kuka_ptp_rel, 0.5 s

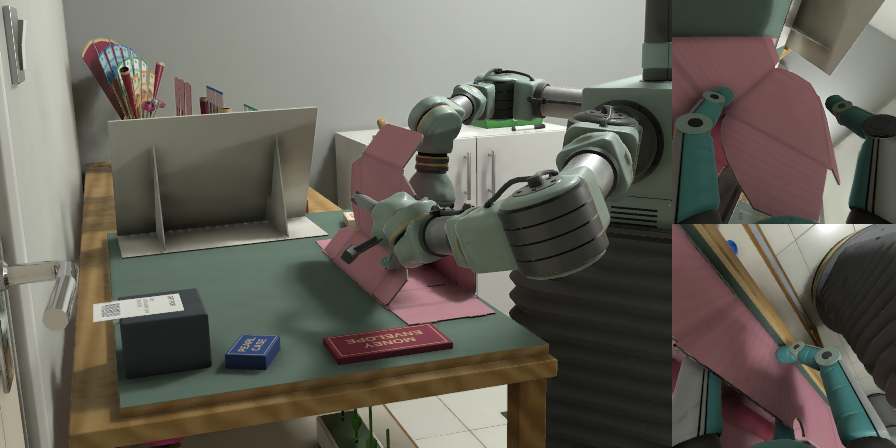R joints 95 4 -94 103 -117 95 82, 400 94 30, 3 11 -99, -98 19 -1, 29, tips 0 -34 145, 0 -2 137, -27 16 148. L joints 98 107 -118 139 -4 15 -58, 360 271 136, 67 -74 -12, 66 50 56, 88, tips 0 60 147, 63 -33 149, -20 -14 146. Torso joints 189. Base. Camera -365 1387 439, 58 -78 -23, -81 -59 -4

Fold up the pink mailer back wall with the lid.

R: GRIP(27.3)
L: PTP_REL {A1 -4.39, A2 -2.30, A3 7.91, A4 -9.37, A5 -3.03, A6 9.09, A7 4.15}
L: GRIP(101.5)
L: SET_index({index_x 5.8, index_y -3.9, index_z -2.9})
L: SET_middle({middle_x -4.6, middle_y 1.8, middle_z 1.7})
